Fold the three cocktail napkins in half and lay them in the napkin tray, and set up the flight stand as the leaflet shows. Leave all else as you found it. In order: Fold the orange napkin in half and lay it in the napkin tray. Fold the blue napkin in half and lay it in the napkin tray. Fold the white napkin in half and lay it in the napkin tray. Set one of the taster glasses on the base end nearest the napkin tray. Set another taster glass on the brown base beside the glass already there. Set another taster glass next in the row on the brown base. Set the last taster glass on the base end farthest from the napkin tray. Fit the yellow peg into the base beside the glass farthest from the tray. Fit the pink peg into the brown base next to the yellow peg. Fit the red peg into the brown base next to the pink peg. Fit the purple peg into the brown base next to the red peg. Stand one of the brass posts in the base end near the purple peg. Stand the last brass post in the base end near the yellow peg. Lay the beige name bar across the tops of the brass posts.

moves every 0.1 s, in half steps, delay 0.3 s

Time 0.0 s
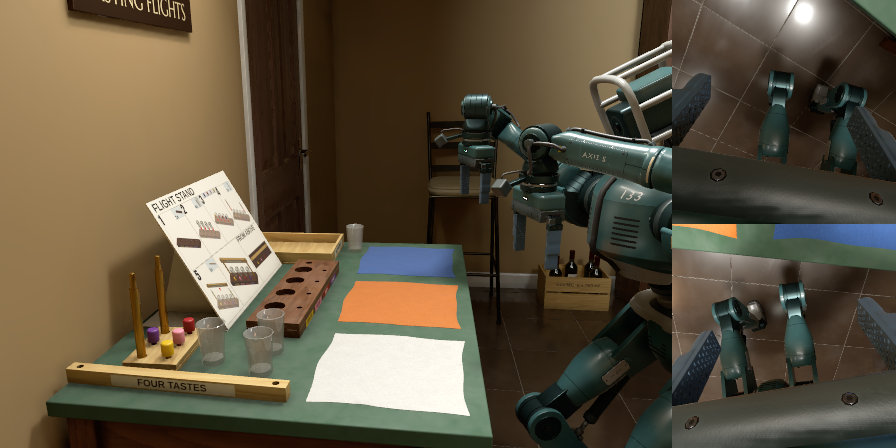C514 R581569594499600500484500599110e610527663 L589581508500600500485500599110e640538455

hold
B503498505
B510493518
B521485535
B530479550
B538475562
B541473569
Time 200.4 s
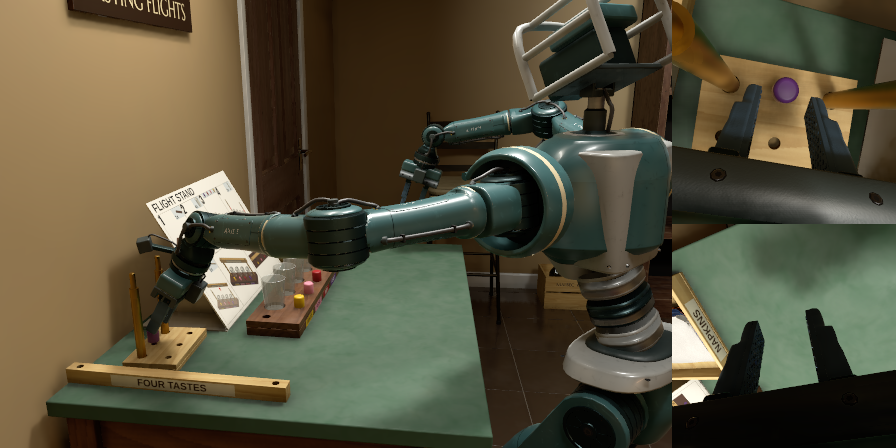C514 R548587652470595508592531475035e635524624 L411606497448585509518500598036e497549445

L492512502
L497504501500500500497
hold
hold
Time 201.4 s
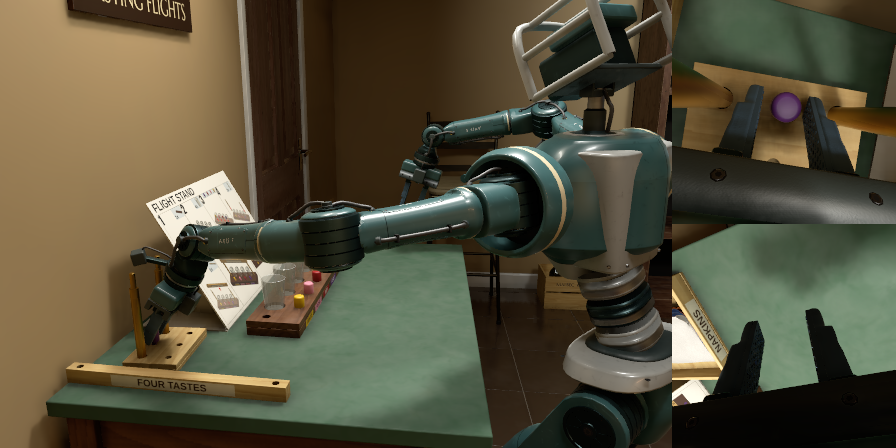C514 R548587652470595508592531475035e635524624 L408611498448585509518500598033e495551448

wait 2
L500494500
L500488500
L500478500
L500468500
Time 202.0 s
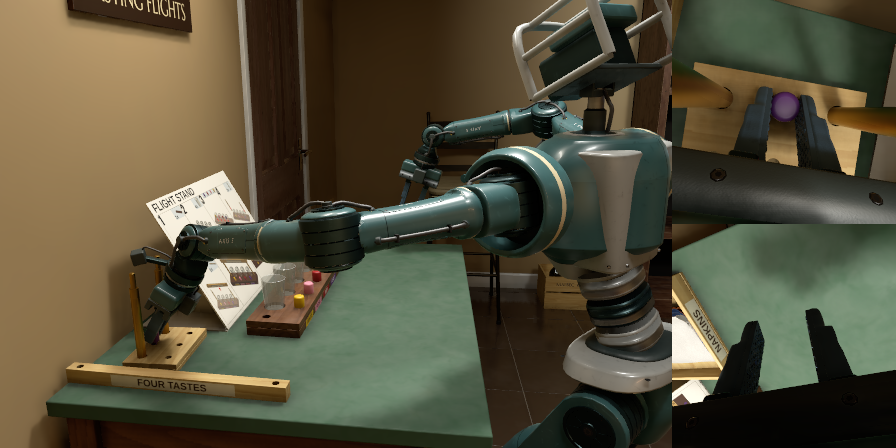C514 R548587652470595508592531475035e635524624 L408611498448585509518500598020e495551448

L500454500
L500448500
L500464500
hold
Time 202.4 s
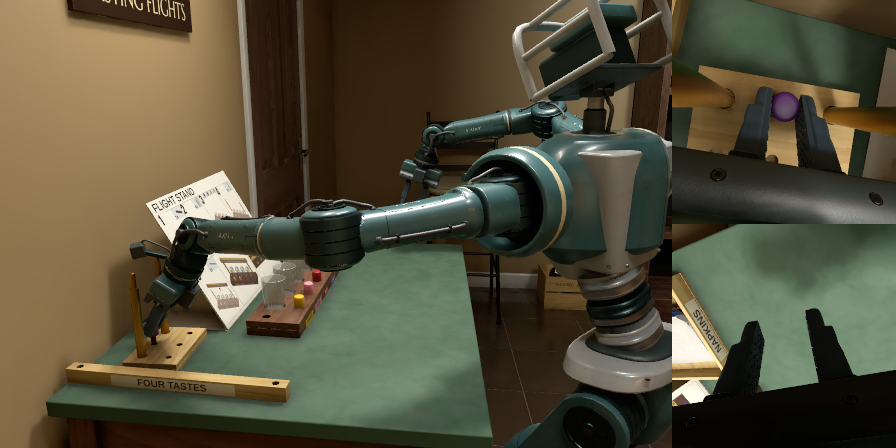C514 R548587652470595508592531475035e635524624 L408607498448585509518500598020e495550448

hold
hold
L538498496
L578494492500502500500
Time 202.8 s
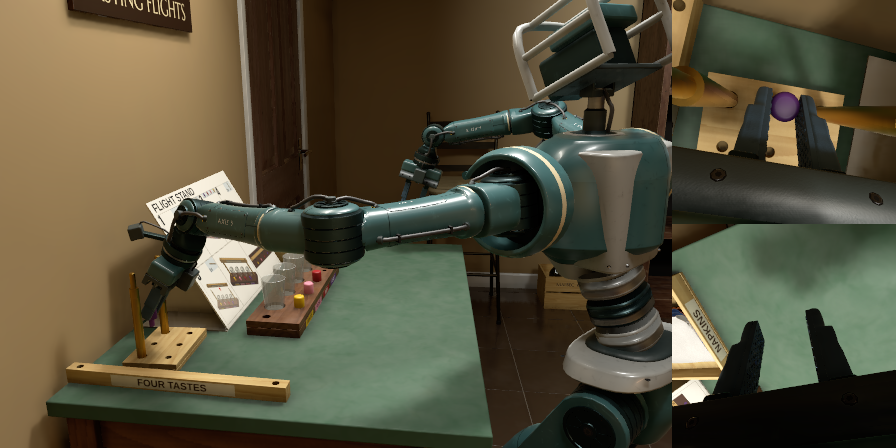C514 R548587652470595508592531475035e635524624 L408599498448585509518500598020e496549447

L597490488
L599490489
L598492491
L596492494
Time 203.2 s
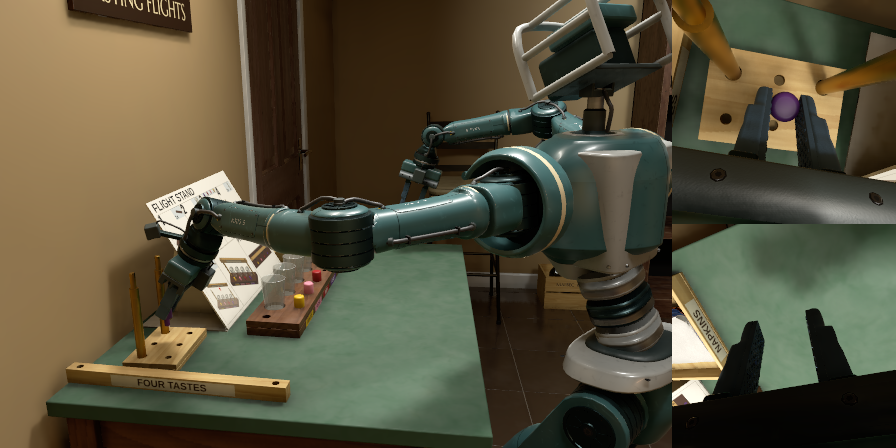C514 R548587651470595508592531475035e635524624 L421598496448585510519500598020e501548437

L590492514
L585494537
L583496552
L582498554
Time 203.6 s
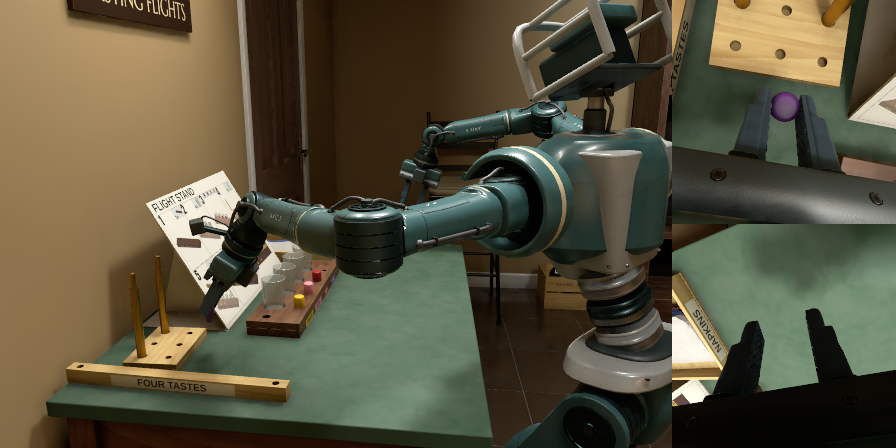C514 R548587651470595508592531475035e635524624 L440596496448585510519500598020e508546428

L580496553
L579496552
L580496553
L576498555
